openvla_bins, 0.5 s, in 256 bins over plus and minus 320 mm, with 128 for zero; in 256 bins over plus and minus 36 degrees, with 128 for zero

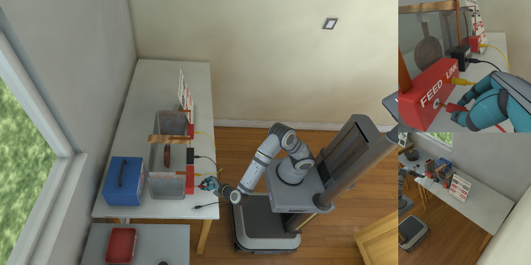R 16 261 1109, -78 40 48, 1 -76 65, 2, tips 13 30 104, 14 51 106, 6 38 53. Base. Camera 1906, 7 -65 -76

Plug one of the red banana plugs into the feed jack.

126 128 127 128 128 128 1 128 128 128 128 128 128 128 128 128 128 128 128
